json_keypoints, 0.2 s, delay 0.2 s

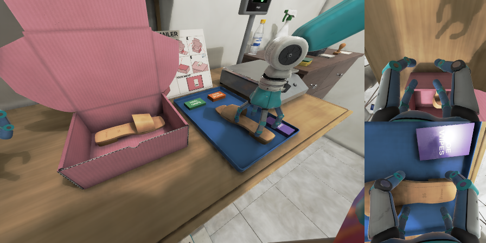R 307 -416 38, -8 0 -100, -67 74 6, 103, tips 0 -58 123, 58 0 124, 0 58 124, -58 0 123. L 436 213 146, -1 0 -100, 73 68 -1, 52, tips 0 33 123, 33 0 123, 0 -33 123, -33 0 123. Base. Head -29 41. Camera 150 -40 321, 66 -36 -66, -48 -88 0
{"right": {"points": [317.4, -416.3, 157.9, 348.7, -461.5, 34.8, 265.9, -371.1, 41.8], "thumb": [0.0, -58.1, 123.1], "index": [57.6, 0.0, 123.6], "middle": [0.0, 58.0, 123.6], "ring": [-57.8, 0.0, 123.3]}, "left": {"points": [436.3, 213.7, 266.3, 461.9, 238.2, 146.1, 409.1, 188.7, 146.5], "thumb": [0.0, 33.2, 122.8], "index": [32.7, 0.0, 123.2], "middle": [0.0, -32.5, 123.0], "ring": [-32.6, 0.0, 123.2]}, "base": [0.0, 0.0, 0.000], "head": [-0.498, 0.720]}

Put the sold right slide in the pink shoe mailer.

{"right": {"points": [315.9, -416.0, 142.6, 343.5, -457.2, 19.9, 268.5, -375.0, 26.1], "thumb": [0.0, -48.1, 123.1], "index": [50.6, 0.0, 123.6], "middle": [0.0, 51.0, 123.6], "ring": [-49.5, 0.0, 123.4]}, "left": {"points": [436.1, 213.7, 266.3, 461.7, 238.3, 146.1, 408.9, 188.8, 146.6], "thumb": [0.0, 33.2, 122.7], "index": [33.0, 0.0, 123.3], "middle": [0.0, -32.5, 122.2], "ring": [-32.7, 0.0, 123.3]}, "base": [0.1, 0.0, 0.000], "head": [-0.496, 0.720]}
